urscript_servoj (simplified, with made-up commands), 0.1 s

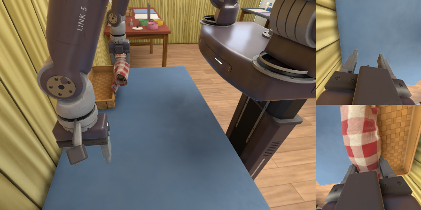R joints 18 43 32 81 1 23 -110, 459 -315 127, 1 0 -100, 100 3 1, 60. L joints 6 57 -1 99 0 23 -96, 496 233 151, 2 0 -100, -100 -1 -2, 60. Torso joints 839. Base. Camera 377 487 509, -11 -77 -63, -99 12 3
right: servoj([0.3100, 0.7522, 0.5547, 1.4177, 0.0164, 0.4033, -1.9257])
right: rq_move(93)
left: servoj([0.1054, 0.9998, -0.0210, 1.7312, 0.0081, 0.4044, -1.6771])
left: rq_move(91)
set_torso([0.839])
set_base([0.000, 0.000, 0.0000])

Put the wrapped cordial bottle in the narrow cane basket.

right: servoj([0.3106, 0.7435, 0.5568, 1.4254, 0.0169, 0.4010, -1.9268])
right: rq_move(120)
left: servoj([0.1060, 0.9955, -0.0194, 1.7372, 0.0089, 0.3998, -1.6784])
